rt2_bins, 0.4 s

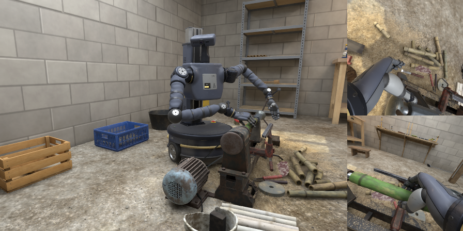R 415 118 346, 4 56 -83, 78 50 38, 32, tips 15 20 124, 22 67 125, 4 66 125, -13 65 121, -28 87 110. L 240 557 363, 48 -72 -50, -28 -67 69, 96, tips 15 11 123, 21 -105 125, 4 -105 125, -13 -106 122, -28 -102 103. Base. Camera 1442 -949 679, -88 43 -19, 44 90 0

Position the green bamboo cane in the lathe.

0 128 128 128 128 128 128 210 128 128 128 128 128 128 128 128 128 128 128 128 128 128 128 125 126 125 114 148 126 0 128 128 128 128 128 128 128 128 128 128 128 128 128 128 128 128 128 128
